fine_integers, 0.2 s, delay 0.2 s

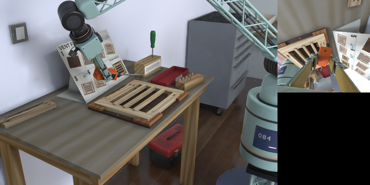R 498 -679 170, -54 -3 -84, -37 -89 27, 41. Camera 1458 133 627, -77 -50 -40, -54 84 -1
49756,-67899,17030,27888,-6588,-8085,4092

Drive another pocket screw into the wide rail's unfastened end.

54460,-69621,13657,29657,-2411,-8049,3164
